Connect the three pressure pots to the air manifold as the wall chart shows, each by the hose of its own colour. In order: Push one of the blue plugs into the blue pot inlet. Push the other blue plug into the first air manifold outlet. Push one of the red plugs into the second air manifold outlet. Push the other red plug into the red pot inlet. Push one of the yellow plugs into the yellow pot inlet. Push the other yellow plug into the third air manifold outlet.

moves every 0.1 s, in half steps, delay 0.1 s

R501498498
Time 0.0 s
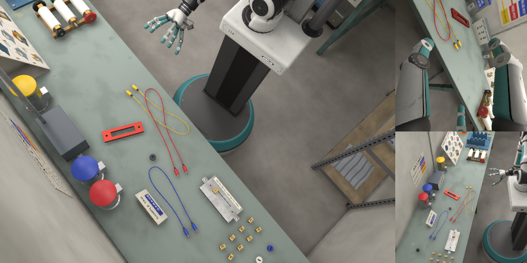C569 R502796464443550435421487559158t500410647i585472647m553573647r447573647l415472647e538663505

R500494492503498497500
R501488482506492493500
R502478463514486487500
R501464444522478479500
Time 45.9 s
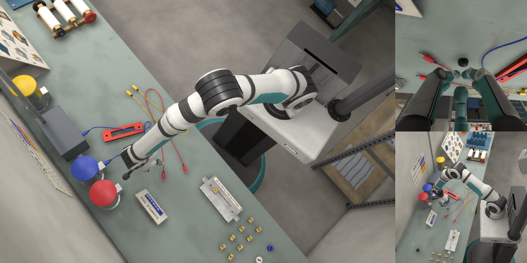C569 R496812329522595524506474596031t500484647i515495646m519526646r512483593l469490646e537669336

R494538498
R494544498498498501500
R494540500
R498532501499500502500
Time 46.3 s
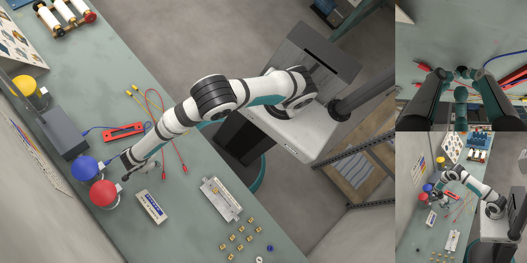C569 R495820328521595524505475597031t500484647i515495646m519526646r512483593l469490646e534676335

R502526501
R504520501
R502510501
hold
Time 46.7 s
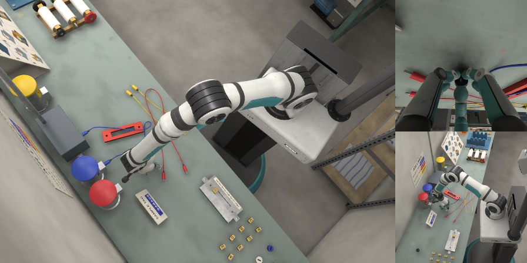C569 R494827329520595524505475597030t500484647i515495646m519526646r512483593l469490646e533681335

Rt500498501
Rt500497501
Rt500496501i501500501
Rt500495502
Rt500494502i502500501
Rt500494503
Rt500496502i503500501m494492501l509503501
Rt500498502i504500502
Rl509503501
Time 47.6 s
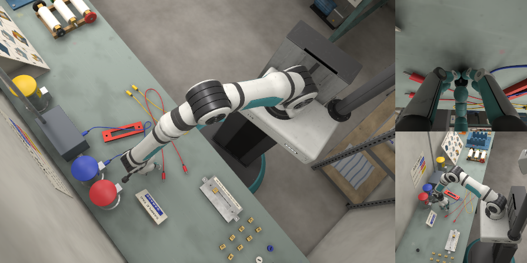C569 R494827328520595524505475597028t500484646i515495647m517524647r512483593l472491647e533681335

Ri503499501m495492500l509503500
Ri503498501m495492500l509503500
Rt500497502i503497501m494492500l509503500
Rt500496502i502497501m494493500l509503500
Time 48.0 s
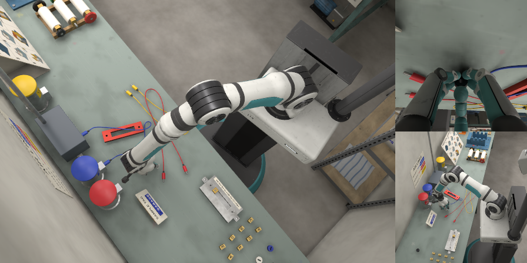C569 R494827328520595523505475597022t500485647i516495647m512516649r512483593l481493649e533681335

hold
hold
Rt500500499i498502499
Ri496503498
Rt500502498i497503499
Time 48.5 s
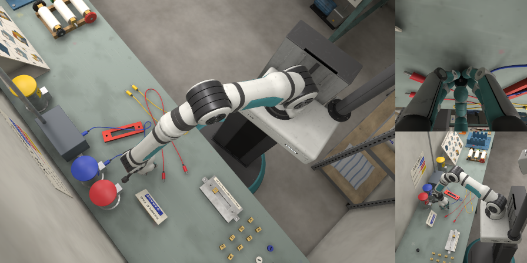C569 R494826328520595524505475597022t500483647i517494647m512515651r512483593l481493651e533681335

Rt500501499i499501500
hold
R501496502t500499501i501499500
R501486502
R501476502
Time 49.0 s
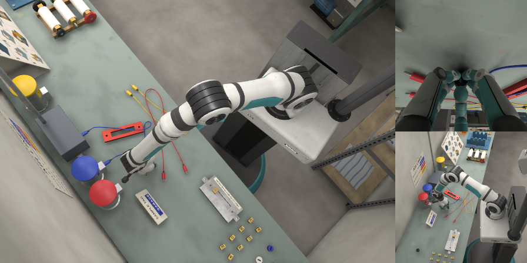C569 R494826328520595524505475597021t500485646i515496646m512515651r512483593l481493651e533681335

R502468501
R504468501
R502472501
R502482501
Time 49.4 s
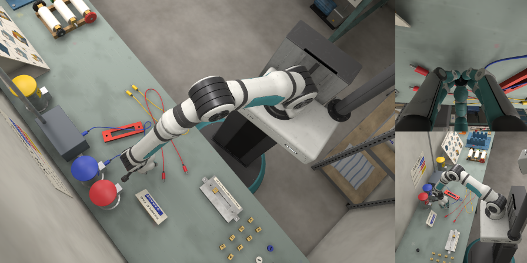C569 R494821328520595523505475597022t500484647i515495646m512515651r512483593l482492651e534676335

hold
hold
hold
R501496502495500505500
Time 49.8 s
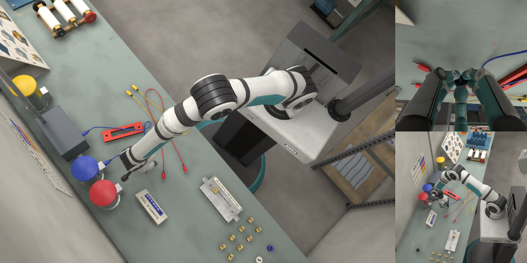C569 R494819328520595524505475597022t500484647i515495646m512515651r512483593l482492651e535674336

R503494505487498511500
R504492509478496519500
R504488514470496527500
R504488514468496526500
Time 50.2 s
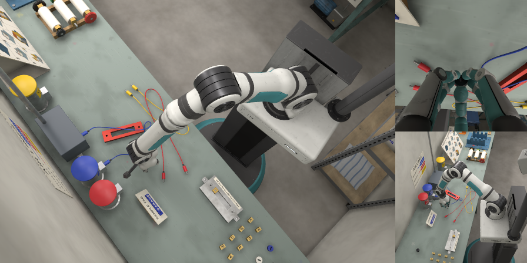C569 R494818329510599512505488599022t500484647i515495646m512515651r512483593l482492651e536669339

R505490512468496524500
R502494507476496520500
R500496506484498514500
R503498505487500509500
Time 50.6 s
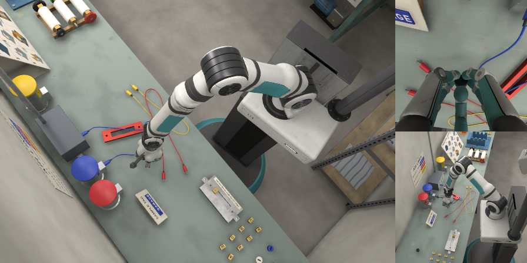C569 R494816331493599491503509600022t500484647i515495646m512515651r512483593l482492651e539661347

R503496505490500507500
R503496505491498508500
R503496505492498506500
R503498503492500506500
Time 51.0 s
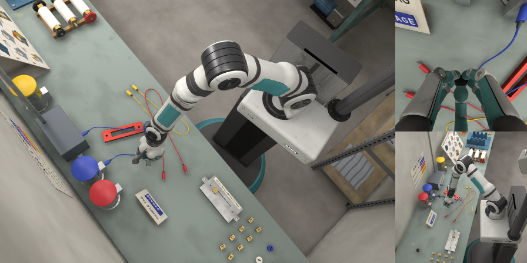C569 R494816331487598484502517599022t500484647i515495646m512515651r512483593l482492651e539660350

R501498502492500506500
R503498505492498506500
R503498505490498507500
R503498503488500507500
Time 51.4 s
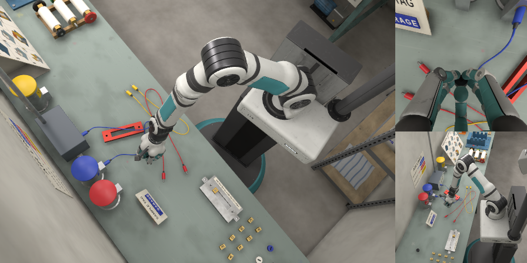C569 R494816332483596478500523597022t500484647i515495646m512515651r512483593l482492651e538659352

R503498505487500509500
R504498507481498515500
R504500509476500520500
R502502513470502525500
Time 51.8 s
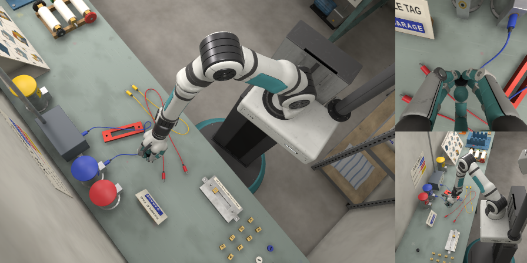C569 R495816333475590466497535594022t500484647i515495646m512515651r512483593l482492651e537660357

R502506515462502531500
R501512517457504536500
R503516518457506536500
R504522514462506533500
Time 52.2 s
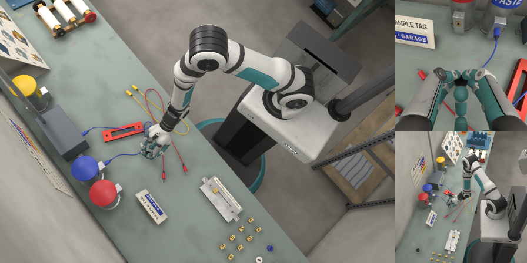C569 R494817335455569443489559580022t500484647i515495646m512515651r512483593l482492651e531670369

R504528509470504527500
R505528505481502515500
R504526501492502506500
R502522499
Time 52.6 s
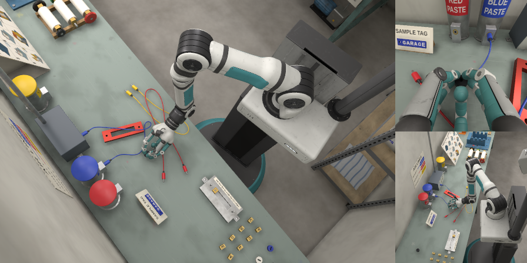C569 R494823337443549434481571568022t500484647i515495646m512515651r512483593l482492651e525689379

R502518499
R502510499
hold
hold
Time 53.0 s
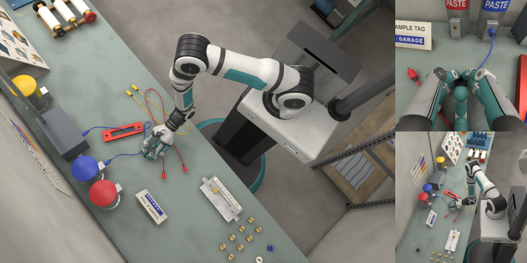C569 R494826337443549434481571568022t500484647i515495646m513514651r512483593l482492651e524694379

hold
hold
Rt500492500i508497500m505507500l492498500
Rm505508500l491498500
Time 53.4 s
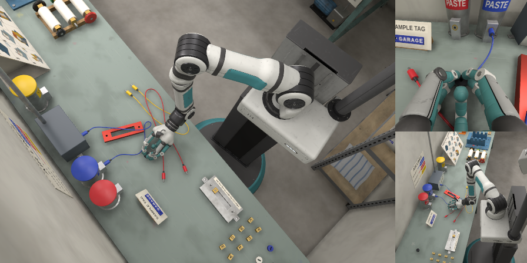C569 R494826337443549434481571568022t500484647i515495646m513514651r512483593l482492651e524694379

Rm504508500l491498500
Rm505508499l491498499
hold
Rm503506499l492499499
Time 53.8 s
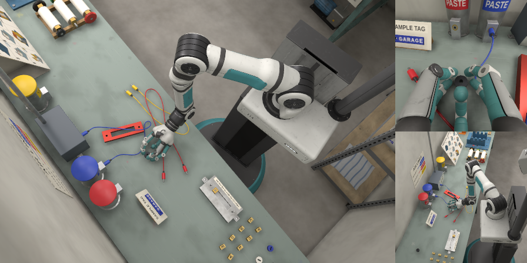C569 R494826337443549434481571568033t500476647i523493646m518522650r512483593l473490650e524694379

Rm500501498l491499498
Rm498499498
R502500501l497502497
Rm499499500l502504498
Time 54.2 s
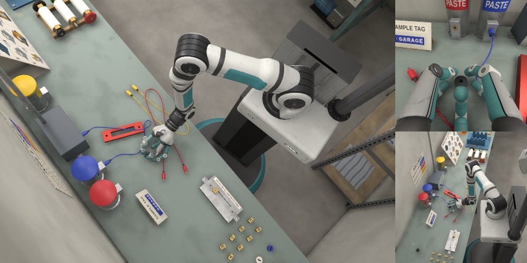C569 R494826337443549434481571568034t500476647i523492646m518524648r512483593l467488648e524694379

Rl508507499
Rl508506501
R502496501l508505501
R502486501l509503501
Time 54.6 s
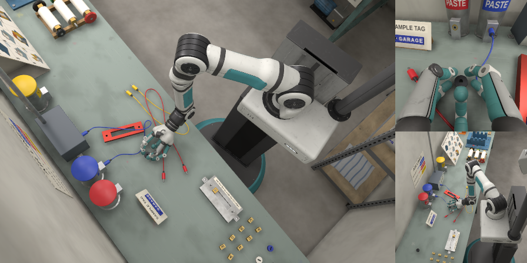C569 R494826337443549434481571568034t500476647i523492646m518523648r512483593l473493647e524694379

R502474501l503499501
R504456499500496500500m500501499l497497500
R507446498500492500500l494496499
R516454494503478497500l494497499
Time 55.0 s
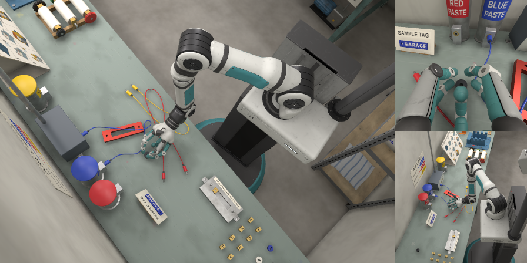C569 R494819337444549433480571568034t500476647i523492646m518523648r512483593l477493648e525689379

R526470489508464494500l496498499
R532486488510454494500
R533498486512450495500
R535504485514450496500l499500500
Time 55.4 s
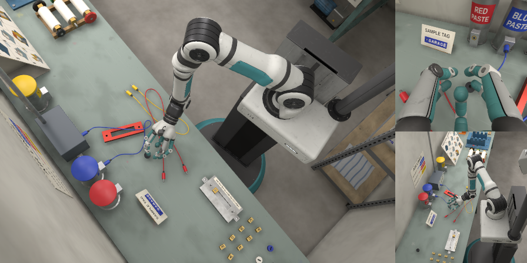C569 R501814334467555423464568564034t500476647i523492646m518524647r512483593l472491647e528679381

R533504485514450496500m500501499
R531504486513454498500
R529504487511460499500
R522502490506470500500
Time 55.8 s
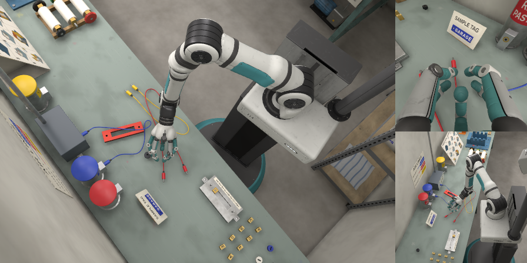C569 R509816330498564423442562553034t500476647i523492646m518525646r512483593l471491647e529676377

R514500494504482499500
R507498498502492499500
hold
hold
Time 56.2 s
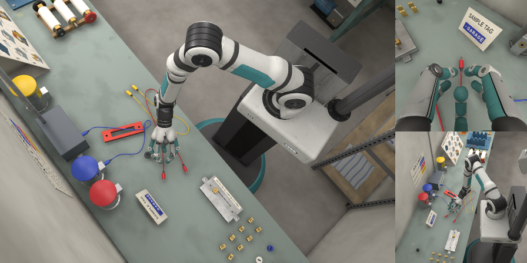C569 R511816330505565425438561549035t500476647i523492646m518525646r512483593l471491647e529675375

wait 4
R504498499
hold
hold
hold
Rm495492501l509503500
hold
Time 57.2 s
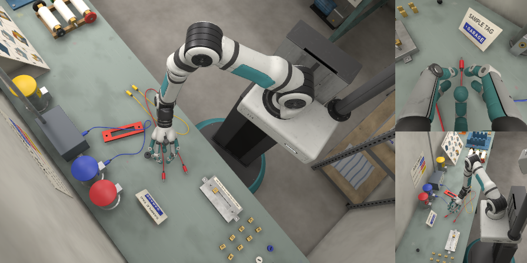C569 R511816330505565424438561549035t500476647i523492646m518525646r512483593l471491647e529675375

Rm494492500l510503500
Rm496494499
hold
hold
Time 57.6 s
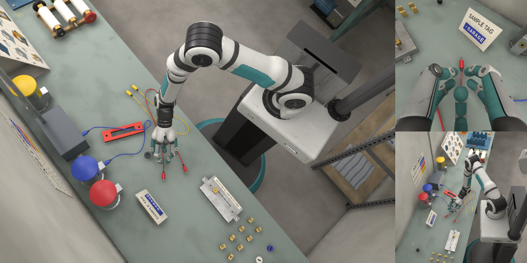C569 R511816330505565424438561549028t500476647i523492646m512516647r512483593l481494647e529675375

Rm499499500l501501500
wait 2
R503506490
R504514478
R507526462
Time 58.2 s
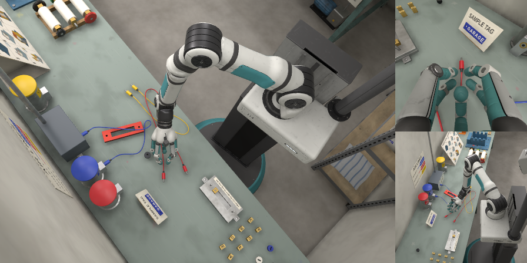C569 R511817328505565424438561549026t500476647i523492646m511515647r512483593l482495647e528676374

R507534454501500502500
R505534460
R503530474
R504526487
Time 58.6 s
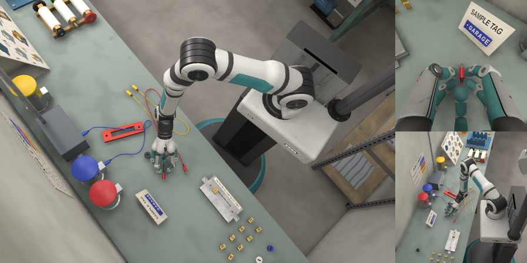C569 R512825319505566425437561549026t500476647i523492646m511515647r512483593l482495647e526682367

R502518492
R503508497
R502504499m499503501l497502501
Rm499505501l495503501
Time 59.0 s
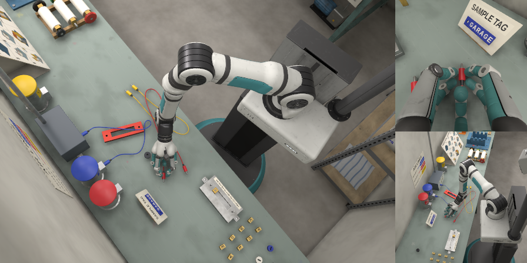C569 R512828318505566425438561549025t500476647i523492646m511512646r512483593l485493646e525686365

Rm498508502l493505502
Rm497510502l490506502
Rm497513503l489508503
Rm497514504l487508504
hold
Rm495492499l509503499
Rm492488494l514504494
